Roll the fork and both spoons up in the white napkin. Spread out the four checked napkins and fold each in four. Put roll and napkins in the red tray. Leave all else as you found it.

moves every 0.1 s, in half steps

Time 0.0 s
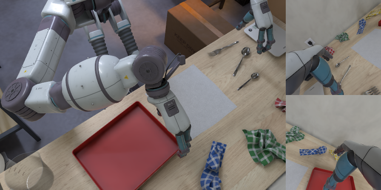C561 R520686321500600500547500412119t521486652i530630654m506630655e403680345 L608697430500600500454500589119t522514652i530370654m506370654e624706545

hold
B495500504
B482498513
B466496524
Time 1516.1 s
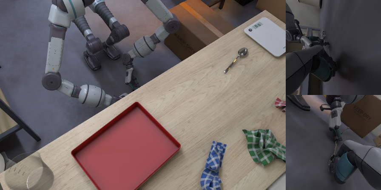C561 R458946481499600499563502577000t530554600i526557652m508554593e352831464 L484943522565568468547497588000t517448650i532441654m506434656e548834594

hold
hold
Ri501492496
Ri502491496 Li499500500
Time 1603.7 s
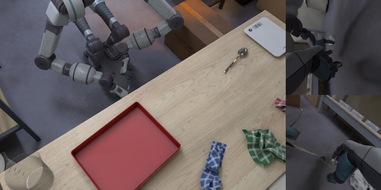C561 R458929483500600500587500451064t521516653i530600655m506600655e325848518 L476917527565569467547497588000t515451650i531444653m506436655e554828597

hold
R500500502499498494500t500505500i500497500m500496500
R500500504497498488500t500506500i500495500m500495500
R497500506496496482500i500495500m500495500
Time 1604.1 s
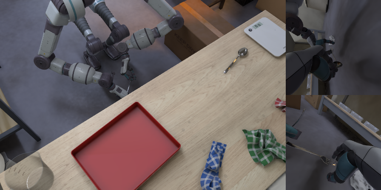C561 R458928483503600500588497452060t521518653i530599655m506598655e324847519 L476917527565569467547497588000t515451650i531444653m506436655e554828597

R497500508494494477500t500504500i500495500m500495500
R497500510492494473500t500504500i500495500m500495500
R497500510491494469500i500496500
R497502510491494465500t500501500i500498500m500499500
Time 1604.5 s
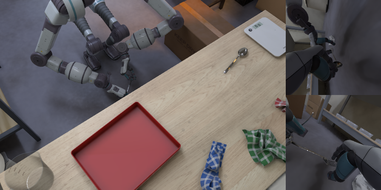C561 R458928485522597495587478457047t522524653i530591655m506591655e318844524 L476917527565569467547497588000t515451650i531444653m506436655e554828597

R497504510491494463500t500508499i500494499m500497499
R497502510491494463500t500501500i500499500m500499500
R497502512491492463500t500505500i500497500m500498500
R497504510491492463500t500498500i500502500m500501500
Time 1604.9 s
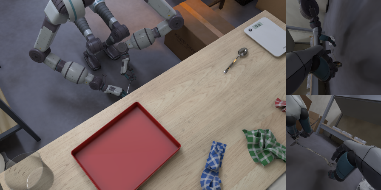C561 R459928487547588491580453463041t522528653i530588654m506590654e314843531 L476917527565569467547497588000t515451650i531444653m506436655e554828597

R497506510491494465500t500498500i500502500
R497504510491494467500
R499504510493494469500
R499504508495494471500
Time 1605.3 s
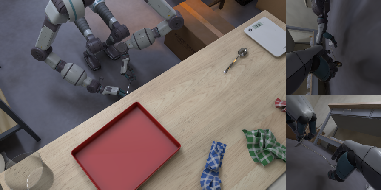C561 R459928489567573489568433470044t521526653i530590654m506590654e316845536 L476917527565569467547497588000t515451650i531444653m506436655e554828597

R501504508494496475500
R501504506496496482500
R500502502497496486500
R500500500499498492500
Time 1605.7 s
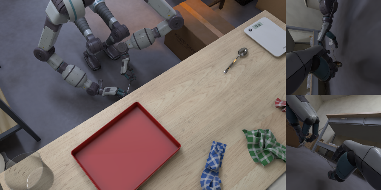C561 R459928490577562489558423475044t521526653i530590654m506590654e320848536 L476917527565569467547497588000t515451650i531444653m506436655e554828597

hold
hold
hold
hold
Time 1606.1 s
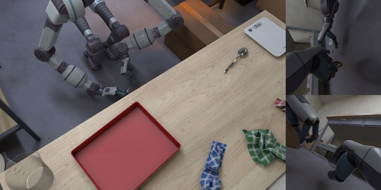C561 R459928490578561489558422475044t521526653i530590654m506590654e320848536 L476917527565569467547497588000t515451650i531444653m506436655e554828597

Rt500503500i500498500m500498500 L502502500501498506500
Rt500505500i500496500m500496500 L504502500503498514500
Ri500496500m500496500 L508502499504498522500
Rt500504500i500496500m500496500 L510502497506498527500
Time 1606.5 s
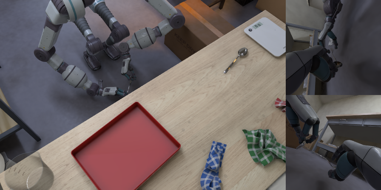C561 R459928490578561489558422475036t522530653i530587654m506587654e320848536 L477917527559575469546500589000t515451650i531444653m506436655e557826599

Rt500501500i500499500m499500500 L510504497507496529500e531466513
Rt501511498i500493499m500497499 L510504497507496529500e531466513
Rt500501500i500498500m500498500 L510504499507496529500e529466517
Rt500505499i500496499 L510504499505496529500e526468521
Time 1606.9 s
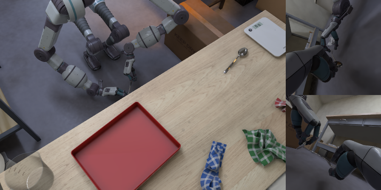C561 R459928490578561489558422475026t522537652i530582654m506584654e320848536 L478919527543587476543504590000t515451650i531444653m506436655e563819601

Rt501512497i500492498m500495499 L510506499505496531500e524468520
Rt499498501i500501501m500501501 L510508499507496531500
Rt499493502m500501501 L510508499507498531500
L508506499507498529500i501496501
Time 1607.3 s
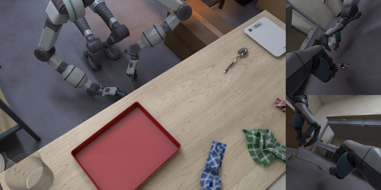C561 R459928490578561489558422475021t522539652i530579654m506583654e320848536 L479920527527594480540508591000t515451650i531444653m506436655e567813605

Ri500502500 L508506501506498523500t501498500i501495502m500501499
L504504498504498518500i501493502
hold
L502502500i500496501
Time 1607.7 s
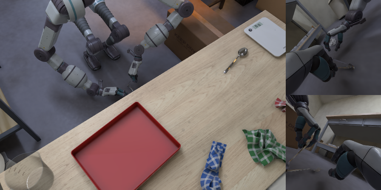C561 R459928490578561489558422475030t521533653i530583654m506584655e320848536 L479922526512598484537510592000t516450651i532441654m506436654e569810608

Li500496501
Li500496501
hold
hold
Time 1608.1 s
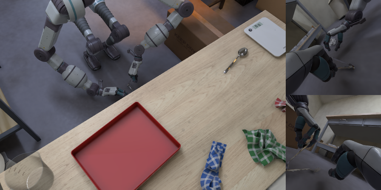C561 R459928490578561489558422475030t521533653i530583654m506584655e320848536 L480922527512598484537510592000t516450651i531442653m506436654e569810608

hold
hold
hold
Lt501498499
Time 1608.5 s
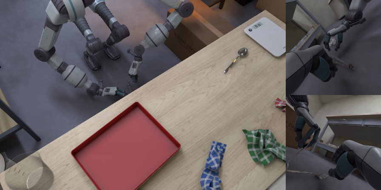C561 R459928490578561489558422475030t521533653i530583654m506584655e320848536 L480922527512598484537510592000t516451651i531442653m506436654e569810608

hold
Li500496501
hold
hold
